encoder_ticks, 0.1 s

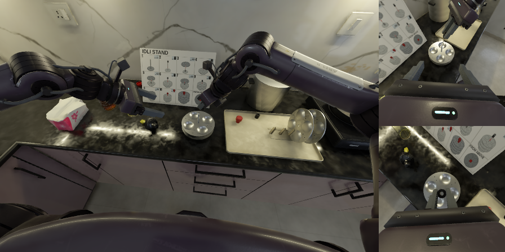R joints 93 30 -83 97 -71 -5 -73, 556 -2 1055, 31 36 -88, 75 -66 0, 20. L joints -30 101 37 127 -38 20 88, 473 166 1114, 38 -66 -64, -87 -50 0, 90. Torso joints 745. Base. Head 6 52. Camera 130 10 1449, 61 7 -79, 11 -99 0
3111,2392,1104,3146,1240,1993,1221,20,1701,3199,2469,3495,1621,2271,3048,90,745,0,0,2048,2118,2637

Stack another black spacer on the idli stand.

3100,2360,1079,3121,1267,1977,1213,0,1704,3200,2471,3496,1619,2273,3053,90,743,0,0,2048,2118,2637
